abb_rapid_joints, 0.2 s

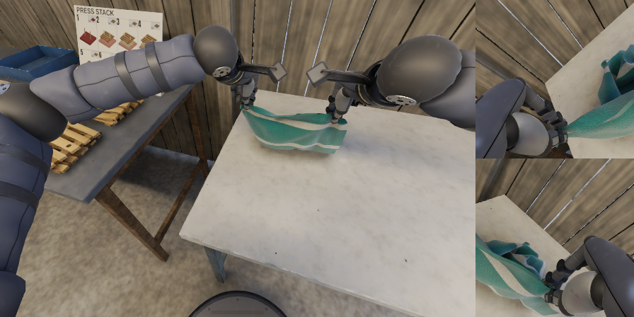R joints 94 57 -73 131 55 -96 75, 502 -218 211, 22 -5 -97, 96 -15 23, 0, tips 11 37 125, 24 47 125, 7 53 127, -10 43 56, -22 42 51. L joints 93 21 -80 98 55 -74 55, 592 -29 184, 18 -5 -98, -90 40 -19, 0, tips 15 -37 125, 22 -51 126, 9 -52 126, -13 -47 121, -28 -49 109. Torso joints 555. Base. Head 0 49. Camera 128 0 484, 66 0 -75, 0 -100 0
T_ROB_R: MoveAbsJ [94.2,57.1,-72.6,130.6,55.5,-95.9,75.3], vmax, fine, tool0;
T_ROB_R: g_MoveTo 0.0;
T_ROB_R: Set_thumb [10.6,36.6,125.0];
T_ROB_R: Set_index [23.6,47.0,124.6];
T_ROB_R: Set_middle [7.1,53.0,127.1];
T_ROB_R: Set_ring [-9.8,43.5,55.6];
T_ROB_R: Set_little [-21.9,41.8,50.8];
T_ROB_L: MoveAbsJ [93.1,21.5,-79.6,98.2,55.1,-73.7,55.2], vmax, fine, tool0;
T_ROB_L: g_MoveTo 0.0;
T_ROB_L: Set_thumb [15.4,-36.6,125.5];
T_ROB_L: Set_index [21.9,-50.8,125.8];
T_ROB_L: Set_middle [8.9,-52.4,126.4];
T_ROB_L: Set_ring [-12.7,-46.9,121.4];
T_ROB_L: Set_little [-27.9,-48.9,109.5];
Set_torso [555.3];
Set_base [0.0,0.0,0.0];
Set_head [-0.1,48.7];

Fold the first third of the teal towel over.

T_ROB_R: MoveAbsJ [94.6,56.9,-72.3,130.3,55.2,-96.1,74.9], vmax, fine, tool0;
T_ROB_R: Set_thumb [20.9,82.0,100.1];
T_ROB_R: Set_index [16.4,27.4,114.1];
T_ROB_R: Set_middle [3.4,29.2,112.4];
T_ROB_R: Set_ring [-9.9,43.7,55.4];
T_ROB_R: Set_little [-21.5,41.8,50.8];
T_ROB_L: MoveAbsJ [93.5,21.6,-79.2,98.6,54.8,-74.1,55.8], vmax, fine, tool0;
T_ROB_L: Set_thumb [20.8,-82.1,100.2];
T_ROB_L: Set_index [17.9,-25.5,112.7];
T_ROB_L: Set_middle [4.7,-37.8,118.6];
T_ROB_L: Set_ring [-12.6,-46.4,121.3];
T_ROB_L: Set_little [-27.8,-49.6,109.4];
